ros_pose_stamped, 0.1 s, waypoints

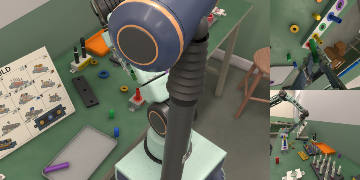R 397 -221 151, -63 4 -78, -41 -87 29, 17. Base. Camera -313 525 1051, 48 -52 -70, -73 -68 1
pose: {position: {x: 0.3975, y: -0.2206, z: 0.1515}, orientation: {x: 0.909, y: -0.250, z: -0.326, w: 0.069}}
gripper: {position: 0.0173}
base: {forward: 0.0000, left: 0.0000, turn_left: 0.000}

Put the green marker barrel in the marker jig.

pose: {position: {x: 0.3937, y: -0.2378, z: 0.1525}, orientation: {x: 0.916, y: -0.209, z: -0.338, w: 0.057}}
gripper: {position: 0.0085}
base: {forward: 0.0000, left: -0.0001, turn_left: 0.000}
